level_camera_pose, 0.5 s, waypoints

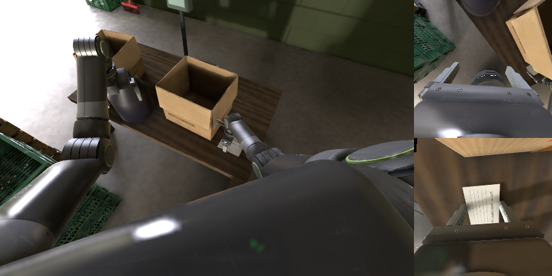R 118 836 448, 0 100 0, 49 0 87, 76. L -316 496 453, -1 100 3, 95 0 31, 110. Camera 849, 0 86 50, 100 0 0
R529709362500600500549500587076 L421624363499600503595500531110

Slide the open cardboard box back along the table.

R529709362500600500548500587096
